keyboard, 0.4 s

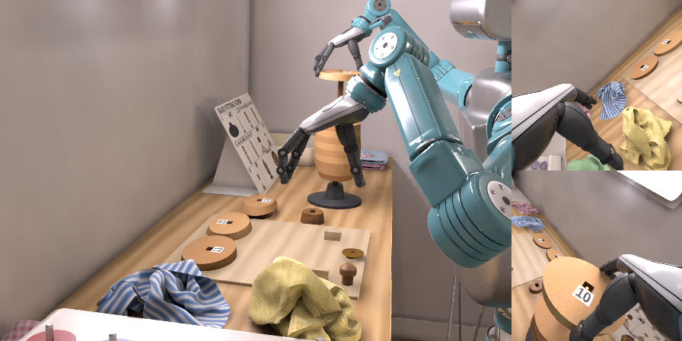R 243 135 1740, -2 98 -20, -99 -5 -13, 96, tips 15 -16 121, 21 112 121, 5 109 124. L 112 237 939, 0 100 0, 98 0 -22, 96, tips 15 12 123, 21 -106 124, 4 -106 125. Base. Camera 1289, 1 24 97, 100 -2 0

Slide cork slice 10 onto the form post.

R> f38
